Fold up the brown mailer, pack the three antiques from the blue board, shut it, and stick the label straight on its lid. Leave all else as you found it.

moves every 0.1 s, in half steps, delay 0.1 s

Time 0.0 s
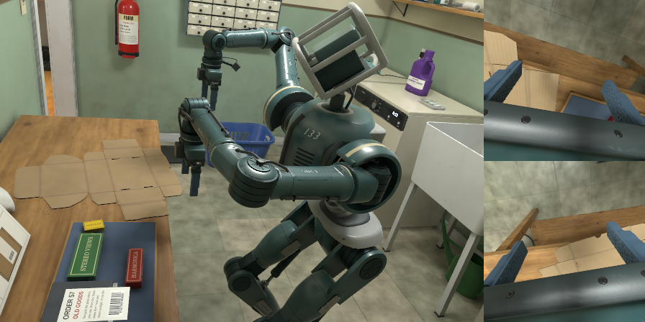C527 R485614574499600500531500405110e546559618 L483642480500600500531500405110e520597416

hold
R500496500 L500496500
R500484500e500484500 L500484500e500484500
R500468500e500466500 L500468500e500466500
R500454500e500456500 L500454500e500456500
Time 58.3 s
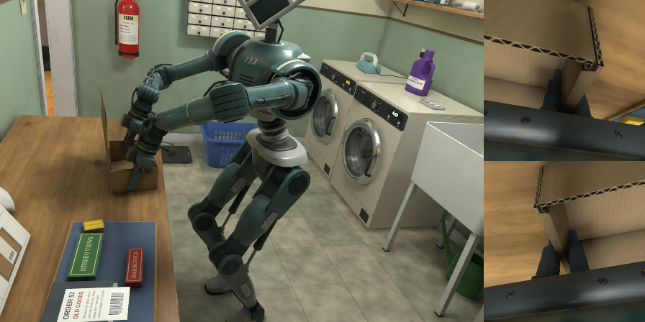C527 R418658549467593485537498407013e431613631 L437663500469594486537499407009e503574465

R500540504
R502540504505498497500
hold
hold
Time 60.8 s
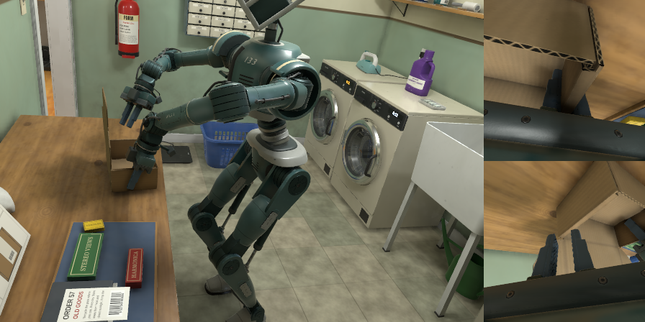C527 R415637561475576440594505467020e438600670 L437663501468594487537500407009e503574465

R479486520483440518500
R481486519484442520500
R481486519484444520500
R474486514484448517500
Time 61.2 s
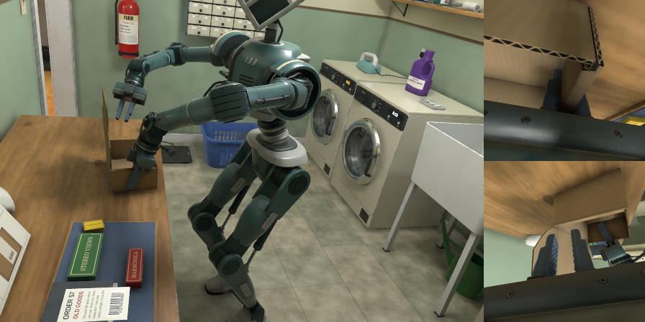C527 R410634566497564424597520513020e442598676 L437663501468594487537500407009e503574465

R454488502487454514500e488530470
R433490486491464512500e471534441
R414496467495480507500e459524420
R421498450e458512414
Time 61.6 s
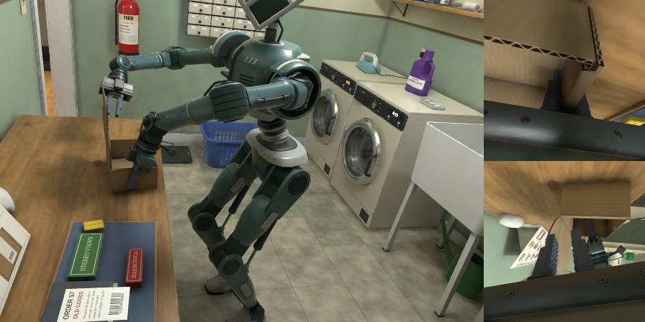C527 R398632565512559420589529534020e436603665 L437663501468594487537500407009e503574465

R460498433e467506427
R503500435502500499534e480502450
R534500454504500491500
R553500472507502483500
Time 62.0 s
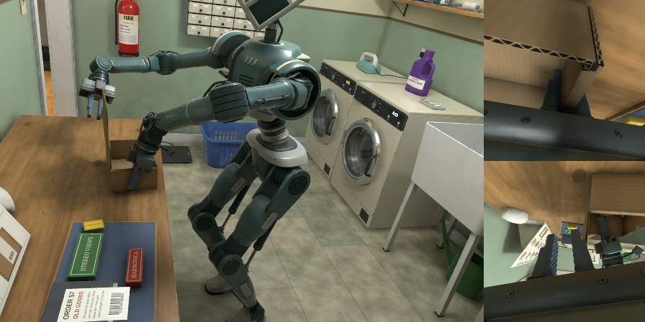C527 R393631552515559421590526536031e432604654 L437663501468594487537500407009e503574465

R567502473512502475500
R572502457513500470500
R556500440510500472500
R537500433507500480500
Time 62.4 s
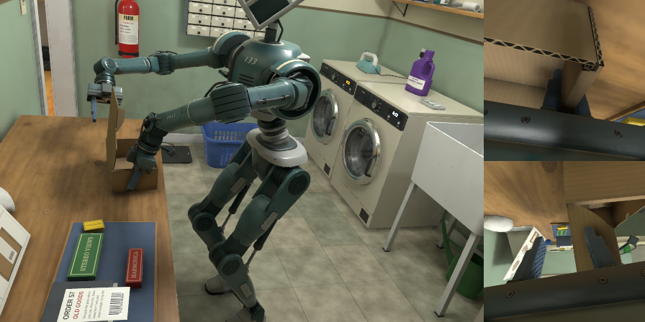C527 R406631544526562426593506537054e430604648 L437663501467594488537501407009e504574465

R521500437505500488500
R511500453503500496460
R506500477500500500460
R501500493498502501460
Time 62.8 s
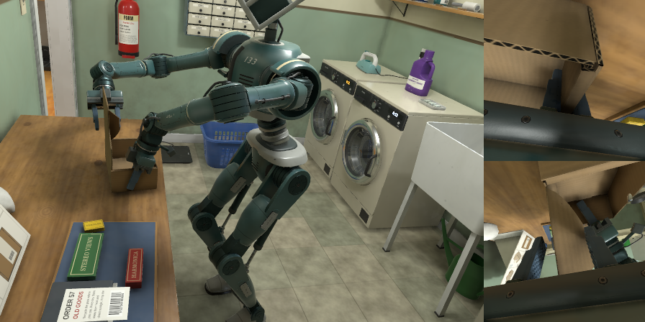C527 R409631534529562427593500537049e428604639 L437663501468594488537500407009e503574465

R500500500500502500460
R500500500500500500464
hold
hold
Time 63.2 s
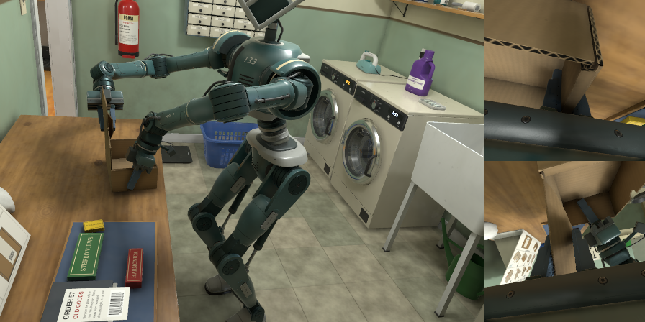C527 R409631534529562427593500537014e428605639 L436663501468594488537500407009e503574465

hold
hold
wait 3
R500500500500502500512
hold
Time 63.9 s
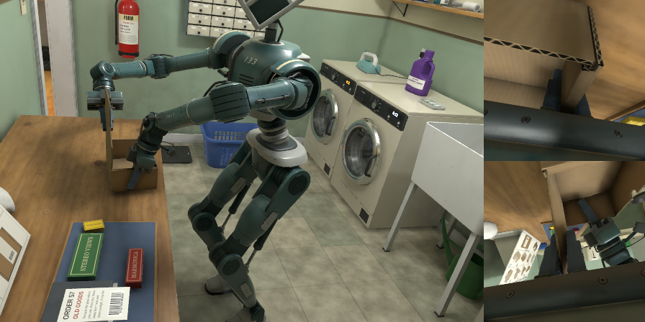C527 R409631534529562427593500537008e428605639 L437663501468594488536500407009e503574465

R500500500500500500500
hold
R497494506e498490508
R490478528
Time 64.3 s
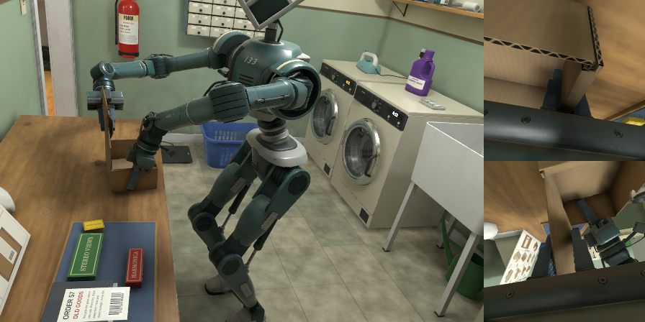C527 R409631534529562427593500537021e428604640 L436663501468594487537500407009e503574465

R484462550500500500539
R481454567503500501500
R491470573509500504500 L501500497500500500513
R519514569521498509500 L500500500500500500500
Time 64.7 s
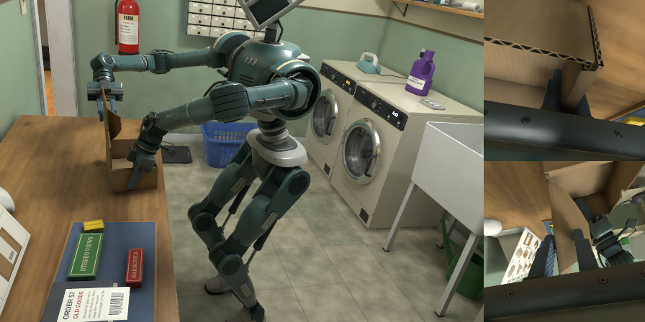C527 R406623547528564429593500537040e429599649 L437663501468594487537500407011e503574465

R541546573530496513500 L504490503
R551542591538494516500e517472561 L512468505e510474497
R551522607541494517500e519460565 L522440507500500500540e520458491
R545500614541494517500 L533416507499504498540e534450484
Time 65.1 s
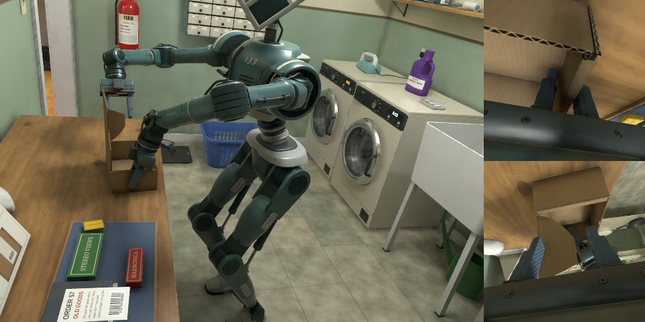C527 R415631563523581446592501540060e432594662 L438659501468594487537500407026e505569464

R540490608537496514500 L539412493498514496540e551448477
R529486584529496512500 L544432458496534493535
R519492556520496507500 L545456428495552487500
R507496526511498503500 L542470409494562485500
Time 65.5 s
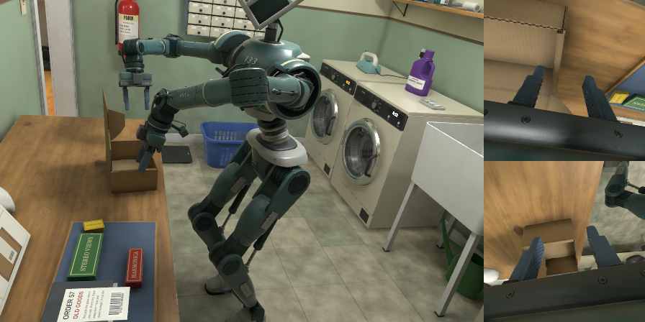C527 R423629583515593467591501542060e437588672 L447642496469595491520497402062e521561457

L534478402491568484500
L518484397491570484500
L499490396491568484500
L488494393491568484500e496506500
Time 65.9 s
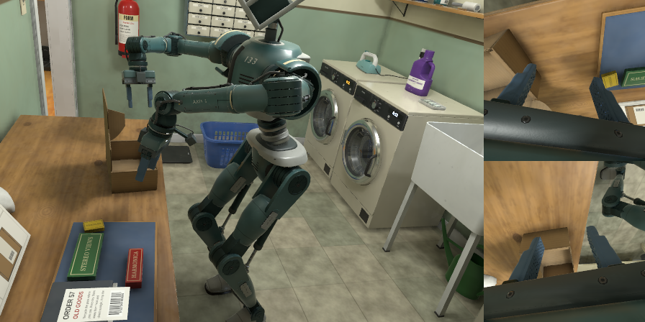C527 R423629585514594469590500543060e437588672 L452638475478598500471493405075e533563452

R500500500 L482496394491570484500
L480494395491570484500
L483496396492568486500
L481496397491568487500
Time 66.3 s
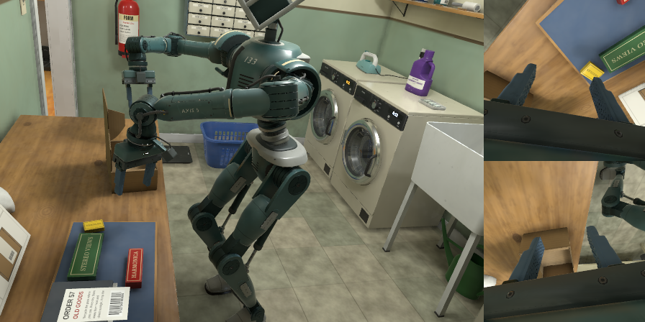C527 R423629585515594469590500543060e437588672 L448637450491600503423496436075e526566454

L483498405491562487500
L484498424493548490500
L490498448494532494500
L496500475496516497500
